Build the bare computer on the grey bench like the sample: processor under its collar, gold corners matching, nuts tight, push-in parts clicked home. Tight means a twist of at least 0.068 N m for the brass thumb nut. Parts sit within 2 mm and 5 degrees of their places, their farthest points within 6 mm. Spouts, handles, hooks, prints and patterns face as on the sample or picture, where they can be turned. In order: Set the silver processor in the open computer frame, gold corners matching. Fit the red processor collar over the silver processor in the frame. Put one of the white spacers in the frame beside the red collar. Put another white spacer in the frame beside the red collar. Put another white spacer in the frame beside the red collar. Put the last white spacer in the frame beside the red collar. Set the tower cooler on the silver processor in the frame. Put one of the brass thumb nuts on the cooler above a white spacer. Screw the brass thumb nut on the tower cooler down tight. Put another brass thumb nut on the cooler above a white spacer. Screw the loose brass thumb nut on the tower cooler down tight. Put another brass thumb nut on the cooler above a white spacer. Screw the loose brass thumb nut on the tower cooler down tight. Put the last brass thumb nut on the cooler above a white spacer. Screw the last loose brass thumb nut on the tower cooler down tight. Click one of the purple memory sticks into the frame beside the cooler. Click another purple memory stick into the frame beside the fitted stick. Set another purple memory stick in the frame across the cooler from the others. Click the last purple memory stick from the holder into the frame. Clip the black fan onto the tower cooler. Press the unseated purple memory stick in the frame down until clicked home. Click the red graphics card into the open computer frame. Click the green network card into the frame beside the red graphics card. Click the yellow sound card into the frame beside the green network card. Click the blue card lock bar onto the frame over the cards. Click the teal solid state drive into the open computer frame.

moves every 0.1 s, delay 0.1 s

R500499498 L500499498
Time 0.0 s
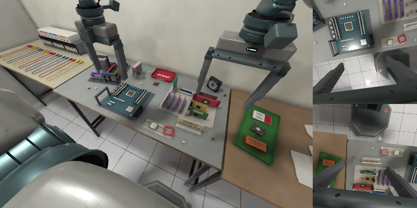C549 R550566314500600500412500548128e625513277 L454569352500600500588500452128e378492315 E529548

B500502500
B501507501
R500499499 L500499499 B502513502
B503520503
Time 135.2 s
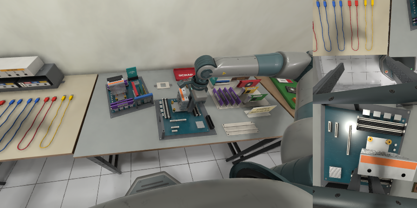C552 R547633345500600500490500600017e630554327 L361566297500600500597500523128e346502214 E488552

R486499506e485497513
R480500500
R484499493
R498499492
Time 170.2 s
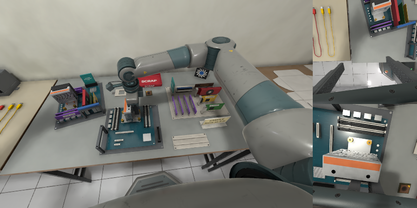C552 R476633341500600500490500600017e560557354 L361567297500600500597500523128e347501214 E488552

R512499507
R496499507
R482499503
R481499496
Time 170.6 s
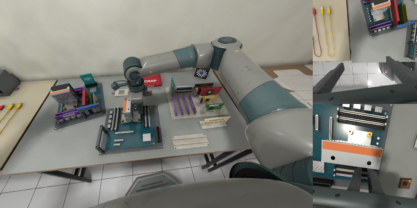C552 R478633342500600500490500599017e560557354 L361566297500600500597500523128e346501214 E488552

R489499492
R505499493
R520499496
R521499503
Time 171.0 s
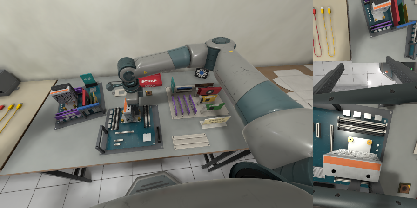C552 R475633341500600500490500600017e560557354 L361567297500600500597500523128e346501214 E488552

R513499507
R495499507
R481499503
R480500496
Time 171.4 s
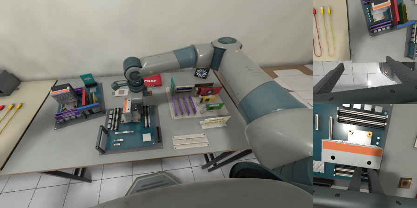C552 R478633342500600500490500599018e560558354 L361566297500600500597500523128e346501214 E488552

R489499492
R506499493
R520499496e517496500
R521499503
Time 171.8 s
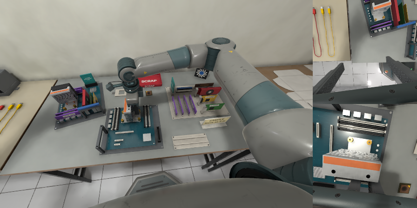C552 R476633341500600500490500600017e560557354 L361567297500600500597500523128e346501214 E488552

R513499507
R496499507
R482499503
R481499496
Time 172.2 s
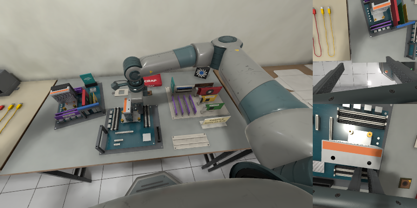C552 R478633342500600500490500599017e560557354 L361566297500600500597500523128e346501214 E488552

R489499492
R506499493
R520499496
R521499503
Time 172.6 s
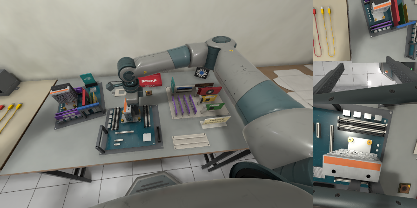C552 R476632341500600500490500600017e560557354 L361566297500600500597500523128e347501214 E488552

R513499507
R495499507
R482500503
R482500496
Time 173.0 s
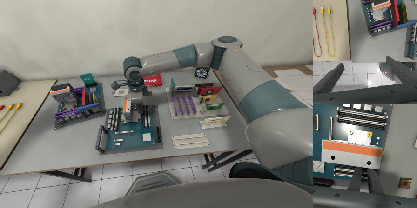C552 R478632342500600500490500599017e560557354 L361566297500600500597500523128e346501214 E488552

R491499493501499500500
R501499495501492501500
R508499499500482501500
R509499502500464500500
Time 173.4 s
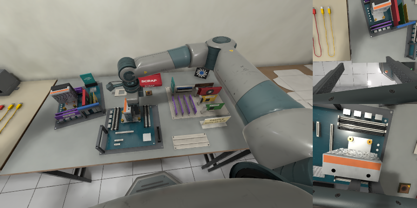C552 R475633341501600500486500599016e559557354 L361566297500600500597500523128e346501214 E488552

R506499502500450500500
R502499500500457500500
R501499500500473500500
hold
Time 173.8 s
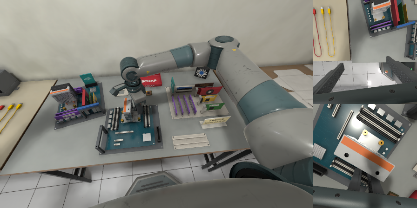C552 R477633341500600500444500583016e560556354 L361566297500600500597500523128e346501214 E488552

R501499500500497500484
hold
R501499500
hold
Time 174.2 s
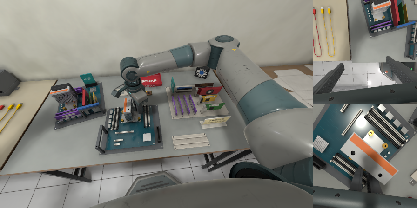C552 R477633341500600500439500579012e560556354 L361566297500600500597500523128e346501214 E488552

R501499500500504500500
R501499500500523500500
R501499500500545500500e500501500
R501499499501562500500
R500499499501567500500
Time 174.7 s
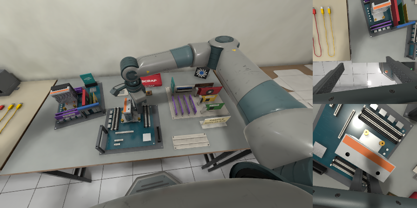C552 R477633341501600500464501593012e560556354 L361566297500600500597500523128e346501214 E488552

R500499499501551500500
R500499500500530501500
hold
hold
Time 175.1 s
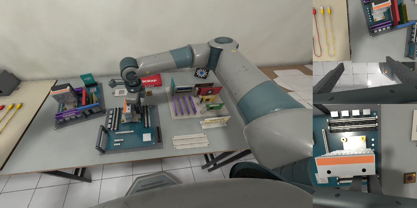C552 R477633341501600500515500599012e560558354 L361566297500600500597500523128e346501214 E488552

hold
hold
R501499500500521500500
R501499500500539500500
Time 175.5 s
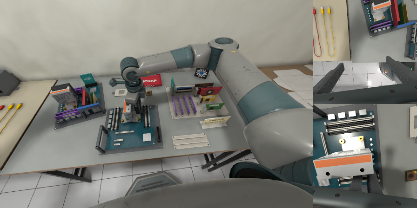C552 R477633341500600500518500598012e560558354 L361566297500600500597500523128e346501214 E488552

R501499500501538500500
hold
hold
R502499500500503500500
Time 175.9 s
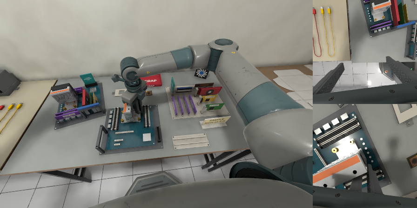C552 R477633341500600500551500586012e560559354 L361566297500600500597500523128e346501214 E488552

hold
hold
R502499500500500500510
R502499500500500500505
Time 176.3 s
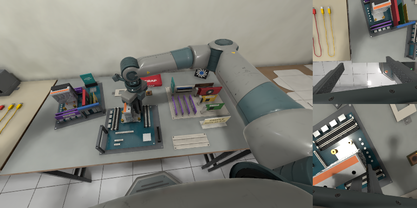C552 R477633341500600500553500585012e561559354 L361566297500600500597500523128e346501214 E488552

hold
hold
R500499498500490500500
R500499498500473500500
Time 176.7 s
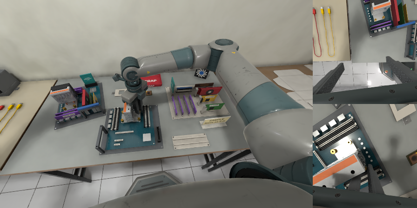C552 R477633342500600500552500585017e561559354 L361566297500600500597500523128e346501214 E488552

R501499499500456500500
R501500499500447500500e497494500
R503500499500453500500
R506499497500469500500
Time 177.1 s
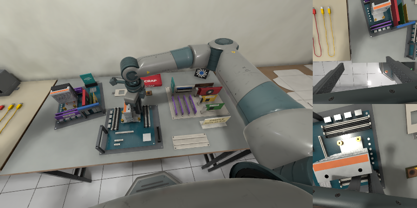C552 R477633341500600500510500600017e560558354 L361567297500600500597500523128e346501214 E488552

R509499499
R509499504
R501499506
R488499504
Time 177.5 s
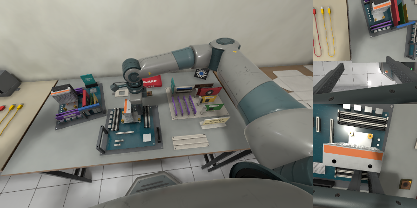C552 R479634342500600500490500600017e562558354 L361567297500600500597500523128e346502214 E488552

R481499498
R484499493
R497499492
R514499493
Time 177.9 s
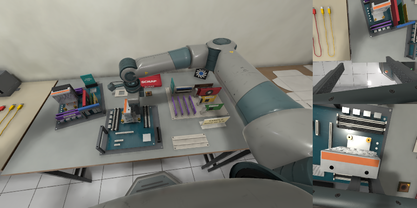C552 R474634341501600500490500599017e558558354 L361568297500600500597500523128e346502214 E488552

R522499499
R518499506
R505499508
R487499506
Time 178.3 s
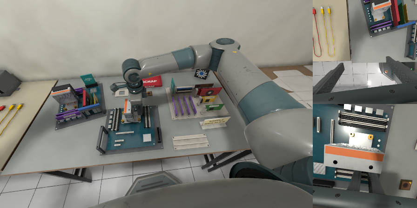C552 R479634341500600500490500599017e563558354 L361567297500600500597500523128e346502214 E488552

R480499499
R483499493
R497499492
R514499493
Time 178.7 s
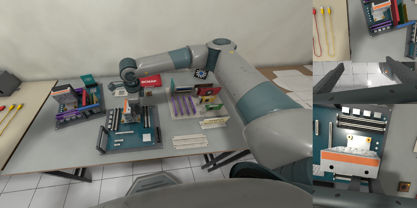C552 R474634341501600500490500599017e558559354 L361568297500600500597500523128e346502214 E488552

R522499499
R518499506
R504499508
R487499506
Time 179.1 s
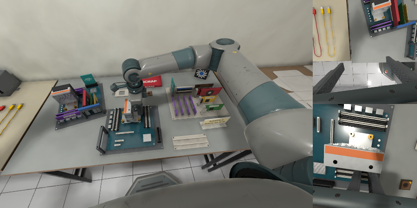C552 R479634341500600500490500600017e563558354 L361567297500600500597500523128e346502214 E488552

R480499499
R484499493
R497499492
R514499493e511498500
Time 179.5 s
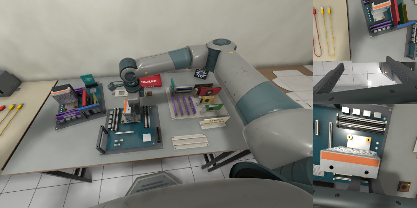C552 R474634341501600500490500600017e558559354 L361568297500600500597500523128e346502214 E488552

R521499500e518497500
R518499506
R505499508
R487499505
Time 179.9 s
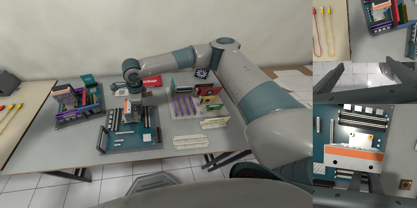C552 R479633342500600500490500600017e563557354 L361567297500600500597500523128e346502214 E488552

R480500499
R483499493
R498499492
R514499493
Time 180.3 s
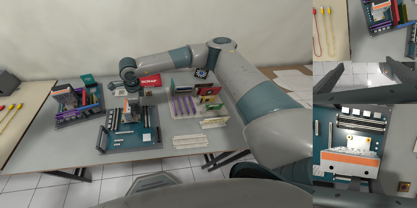C552 R474633341501600500490500600017e558558354 L361567297500600500597500523128e346502214 E488552

R521499500
R515499506
R505500507500496500500
R495500502500488500500
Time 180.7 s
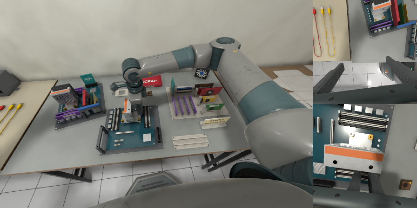C552 R479633342500600500490500599017e562557354 L361567297500600500597500523128e346502214 E488552

R492500497500473500500
R494499497500454500500
R498499498500452500500
R501499499500465500500
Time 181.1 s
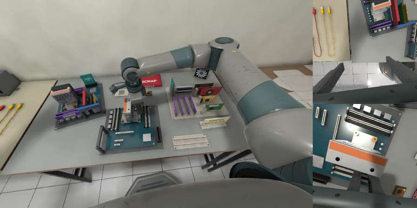C552 R477633342500600500458500591017e560557354 L361567297500600500597500523128e346502214 E488552

hold
hold
R501499499500498500484
hold
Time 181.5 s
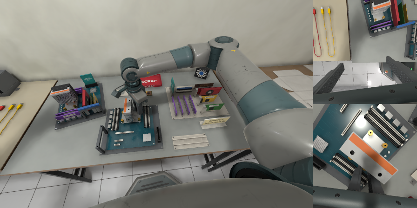C552 R477633341500600500439500579017e560557354 L361567297500600500597500523128e346502214 E488552

hold
hold
R501499499500513500500
R501499499500535500500e498501500
R501499500500556500500
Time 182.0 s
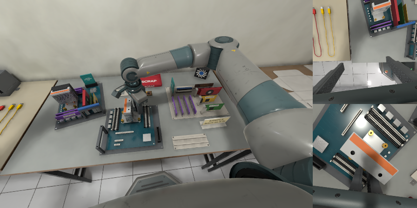C552 R477633341501600500444500583012e560557354 L361567297500600500597500523128e346502214 E488552

R501499500501568500500
R501499500501560500500
R500499500501540500500
hold
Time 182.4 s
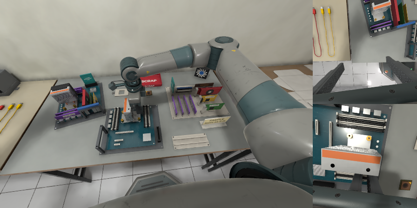C552 R477633341501600500507500600012e560557354 L361566297500600500597500523128e346501214 E488552

hold
R501499500
hold
R501499500500503501500
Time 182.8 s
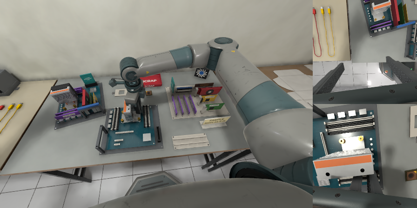C552 R477633341501600500518500598012e560558354 L361566297500600500597500523128e346501214 E488552

R501499500500521501500
R501499500500538501500
R501499500500536500500
R501499500501523500500
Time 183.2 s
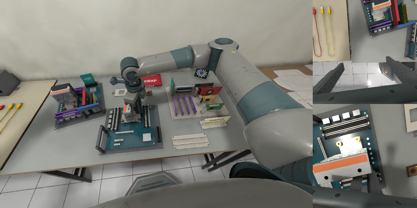C552 R477633341500600500541500591012e560559354 L361566297500600500597500523128e346501214 E488552

hold
hold
hold
R501499500500500500500
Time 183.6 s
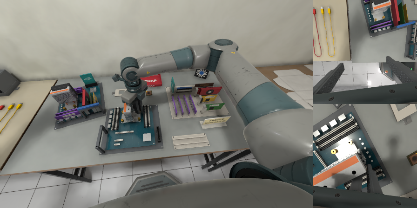C552 R477633341500600500553500585012e560559354 L361566297500600500597500523128e346501214 E488552

hold
hold
R501499500500500500510
R501499500500500500505
R501499499
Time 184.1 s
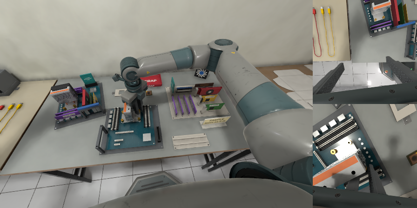C552 R477633342500600500553500585018e560559354 L361566297500600500597500523128e346501214 E488552

hold
R501499499500490500500
R501499499500473500500e497496500
R501499499500456500500
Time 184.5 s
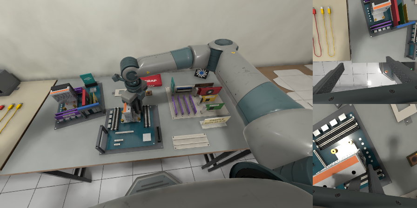C552 R477633342500600500544500590017e560559354 L361566297500600500597500523128e346501214 E488552

R501499499500447500500
R503500498500453500500
R506499497500469500500
R509499499
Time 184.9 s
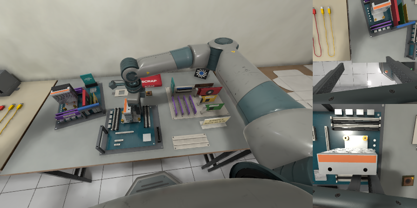C552 R477633341501600500495500600017e560558354 L361567297500600500597500523128e346502214 E488552

R509499504
R501499506
R488499504
R481499498
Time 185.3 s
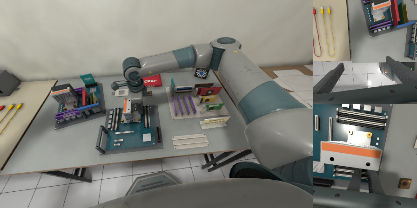C552 R478633342501600500490500599018e561558354 L361567297500600500597500523128e346502214 E488552

R484499493
R497499492
R515500493
R522499500
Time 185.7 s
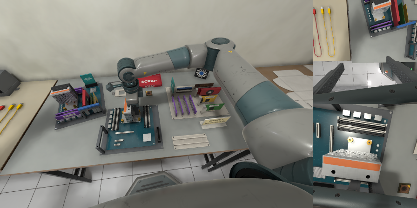C552 R476633340501600500490500600017e559558354 L361567297500600500597500523128e346502214 E488552

R518499506
R504499508
R487499505e486497501
R480500499
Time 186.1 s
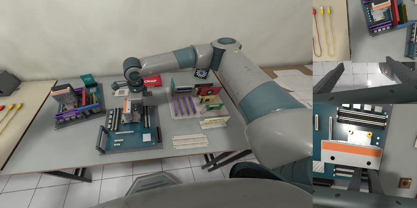C552 R478633342501600500490500600018e561557354 L361566297500600500597500523128e346501214 E488552

R484499493
R498498492
R515498493
R522499500
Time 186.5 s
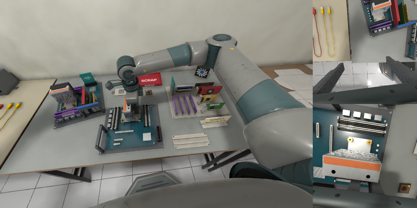C552 R476631340500600500490500600017e559555354 L361565297500600500597500523128e347500214 E488552

R518499506
R504500508
R487500505
R480500499
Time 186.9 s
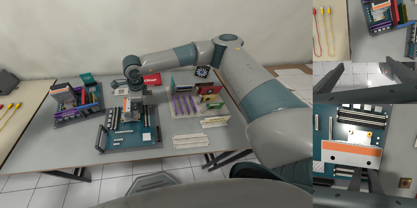C552 R478631342501600500490500600018e561555354 L361564297500600500597500523128e346501214 E488552

R483499493
R497499492
R514499493
R522499500
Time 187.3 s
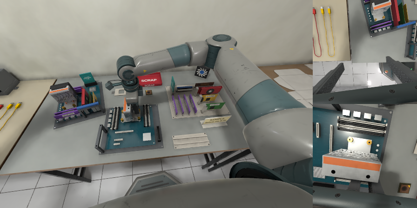C552 R476631340501600500490500600017e559555354 L361565297500600500597500523128e347501214 E488552

R518499506
R505499508
R486499505
R480499499
